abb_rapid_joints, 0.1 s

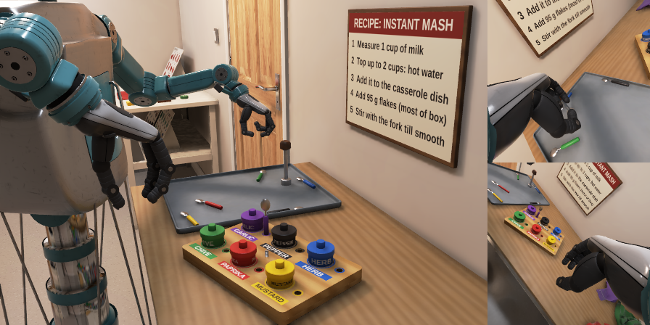R joints 81 110 -78 118 113 -55 -34, 326 -450 303, 0 0 -100, 82 58 0, 28, tips 15 26 125, 24 68 125, 6 69 125. L joints 10 52 -3 105 65 -63 10, 461 350 161, -4 -29 -96, -99 14 0, 9, tips 18 -30 107, 18 -64 108, 6 -43 74. Torso joints 385. Base. Camera 517 -1026 530, -7 95 -31, 100 6 -5
T_ROB_R: MoveAbsJ [81.0,110.4,-78.0,118.2,113.1,-55.4,-33.6], vmax, fine, tool0;
T_ROB_R: g_MoveTo 27.7;
T_ROB_R: Set_thumb [15.1,25.5,124.6];
T_ROB_R: Set_index [24.3,67.7,124.9];
T_ROB_R: Set_middle [5.9,68.8,125.2];
T_ROB_L: MoveAbsJ [10.0,52.2,-3.5,104.6,64.7,-63.0,10.2], vmax, fine, tool0;
T_ROB_L: g_MoveTo 8.7;
T_ROB_L: Set_thumb [18.0,-30.1,106.7];
T_ROB_L: Set_index [17.9,-64.1,108.1];
T_ROB_L: Set_middle [6.1,-43.4,74.0];
Set_torso [384.7];
Set_base [0.0,0.0,0.0];

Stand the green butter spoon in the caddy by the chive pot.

T_ROB_R: MoveAbsJ [81.0,110.3,-78.0,118.1,113.0,-55.5,-33.6], vmax, fine, tool0;
T_ROB_R: Set_thumb [14.9,25.4,124.6];
T_ROB_L: MoveAbsJ [9.4,51.8,-1.5,90.4,75.6,-59.6,-6.0], vmax, fine, tool0;
T_ROB_L: g_MoveTo 8.5;
T_ROB_L: Set_thumb [17.4,-29.6,106.7];
T_ROB_L: Set_index [17.4,-64.1,108.4];
T_ROB_L: Set_middle [5.8,-43.2,73.6];
Set_base [0.0,-0.1,0.0];
